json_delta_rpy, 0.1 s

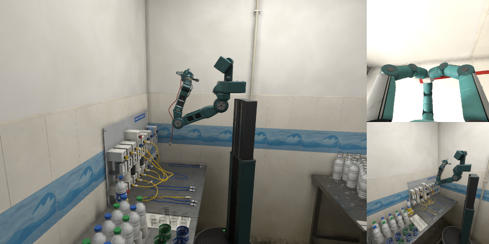R 310 -292 869, 14 -96 26, 72 -8 -69, 10, tips 0 -9 134, 9 5 135, -18 10 136. Base. Camera 712 1593 849, -21 -96 -20, -98 21 1

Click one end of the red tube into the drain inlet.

{"arm": {"grip": 0.00}}
